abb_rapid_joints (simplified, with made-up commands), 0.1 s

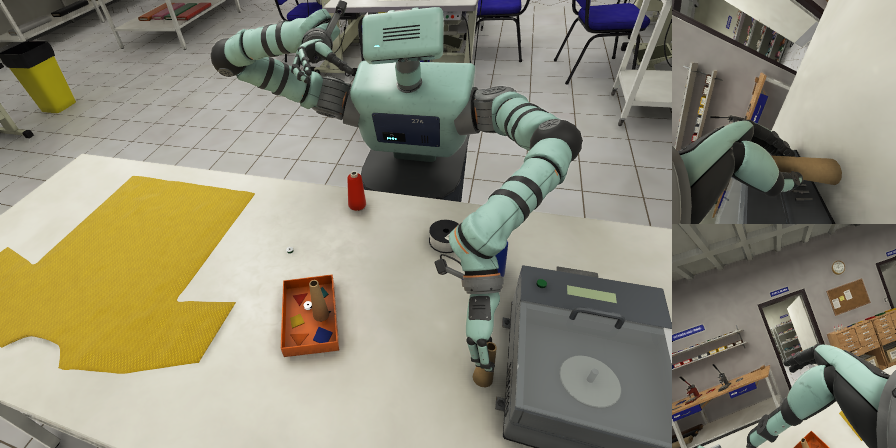R joints 149 83 -70 130 -143 86 -59, 483 -80 1240, 59 76 -27, 80 -54 26, 81, tips 13 -10 103, 18 89 104, 3 90 105. L joints 121 54 -102 63 -127 64 -157, 790 274 888, 13 34 -93, -99 3 -12, 18, tips 13 -24 105, 20 -54 105, 6 -55 106. Torso joints 92. Camera 1198 223 1563, -67 -31 -68, -33 94 -11
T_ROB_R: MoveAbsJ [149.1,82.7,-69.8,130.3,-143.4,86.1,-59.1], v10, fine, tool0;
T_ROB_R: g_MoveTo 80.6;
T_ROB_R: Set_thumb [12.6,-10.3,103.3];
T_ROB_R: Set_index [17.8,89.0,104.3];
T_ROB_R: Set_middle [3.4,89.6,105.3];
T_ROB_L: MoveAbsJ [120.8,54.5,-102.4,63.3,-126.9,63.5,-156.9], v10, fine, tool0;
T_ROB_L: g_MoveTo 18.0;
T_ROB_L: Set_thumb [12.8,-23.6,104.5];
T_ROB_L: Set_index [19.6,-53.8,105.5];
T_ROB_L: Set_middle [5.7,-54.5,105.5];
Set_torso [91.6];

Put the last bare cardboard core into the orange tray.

T_ROB_L: MoveAbsJ [121.2,54.8,-102.3,63.1,-126.2,63.5,-158.2], v20, fine, tool0;
T_ROB_L: g_MoveTo 3.3;
T_ROB_L: Set_thumb [13.9,-33.7,102.1];
T_ROB_L: Set_index [19.0,-49.4,104.2];
T_ROB_L: Set_middle [5.5,-49.2,103.8];
